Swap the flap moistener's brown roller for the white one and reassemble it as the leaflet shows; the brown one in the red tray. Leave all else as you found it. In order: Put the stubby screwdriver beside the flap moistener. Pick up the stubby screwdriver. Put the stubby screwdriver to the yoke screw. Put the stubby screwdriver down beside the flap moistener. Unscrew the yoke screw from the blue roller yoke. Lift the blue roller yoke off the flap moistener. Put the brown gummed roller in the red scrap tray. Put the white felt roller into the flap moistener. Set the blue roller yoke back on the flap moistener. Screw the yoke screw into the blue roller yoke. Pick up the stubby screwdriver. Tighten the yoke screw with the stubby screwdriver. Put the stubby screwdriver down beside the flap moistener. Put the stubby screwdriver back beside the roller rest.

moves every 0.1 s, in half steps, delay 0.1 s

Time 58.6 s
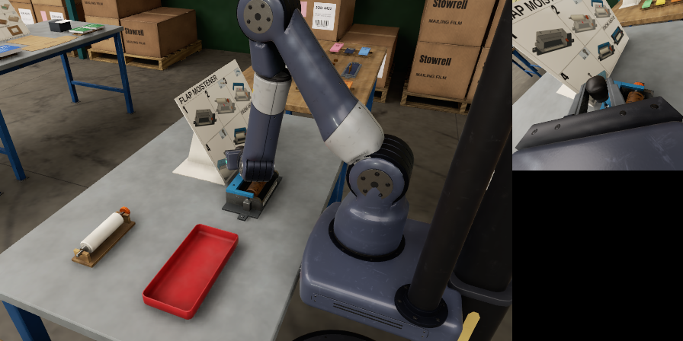C533 R491639489484539591598499518035e506531433

R519480495500502500500
R522484494
R514490497
hold
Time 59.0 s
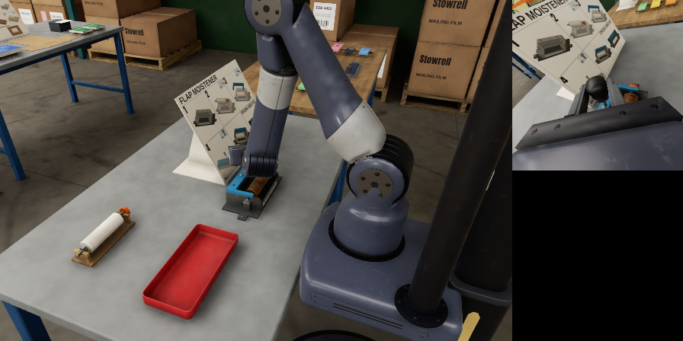C533 R494636488484539591598499518035e509528432

R502498501
hold
R502496501
R502488501498502503500
R505478503496506507500
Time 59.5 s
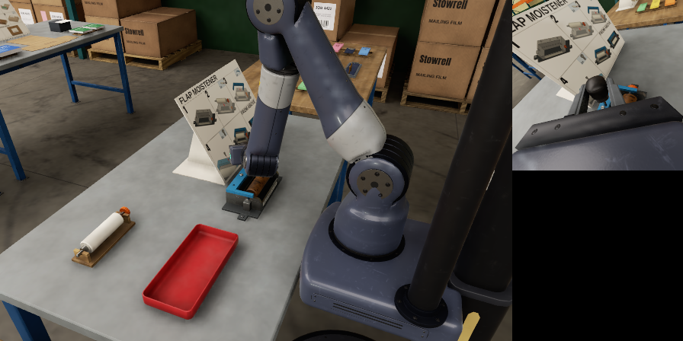C533 R494635488485539591599499517035e511527432

R513470510491514511500
R520468521488522516500
R529478533484526519500
R535488544483526520500
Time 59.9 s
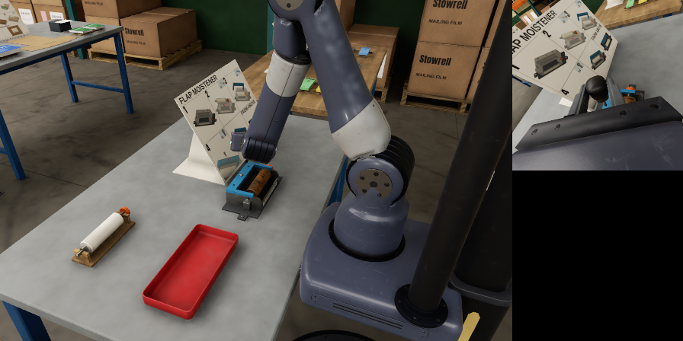C533 R498629493493546589599511502035e521520430

R535496546482526522500
R536502545484528523500
R536508545485528521500
R535510544483528520500
